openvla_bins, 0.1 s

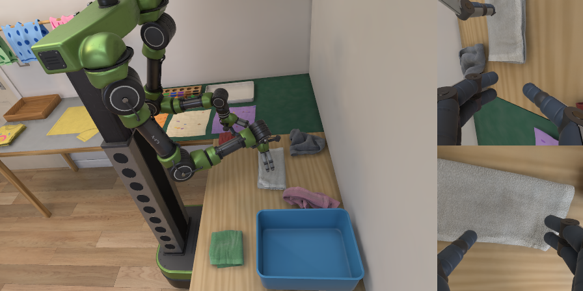R 224 75 1350, 30 76 57, 12 56 -82, 83, tips 0 -50 146, 12 50 147, -12 50 147. L 139 -59 1466, 77 58 25, -56 45 70, 30, tips 0 24 146, 12 -23 147, -12 -24 147. Base. Camera 1062, -17 -73 -66

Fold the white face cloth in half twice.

132 126 132 134 134 141 177 128 128 128 128 128 128 128 128 128 128 128 128 128 128 128 62 128 128 128 128 128 128 128 128 128 128 128 128
